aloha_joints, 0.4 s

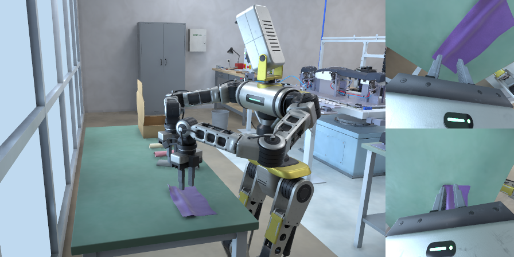R joints 78 32 -82 101 -99 94 -25, 433 -103 113, -1 0 -100, -100 -6 0, 18. L joints 69 28 -70 90 71 -99 -14, 477 115 96, 0 0 -100, -95 -32 0, 36. Torso joints 454. Base. Camera 968 1109 580, -44 -86 -25, -89 45 2
[1.204, 0.486, -1.227, 1.568, 1.240, -1.725, -0.242, 0.33, 1.364, 0.556, -1.429, 1.762, -1.732, 1.634, -0.440, 0.16, 0.454, 0.000, 0.000, 0.000]

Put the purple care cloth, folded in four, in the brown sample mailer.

[1.172, 0.450, -1.215, 1.584, 1.207, -1.738, 0.033, 0.33, 1.364, 0.556, -1.429, 1.761, -1.732, 1.634, -0.439, 0.16, 0.454, 0.000, 0.000, 0.000]
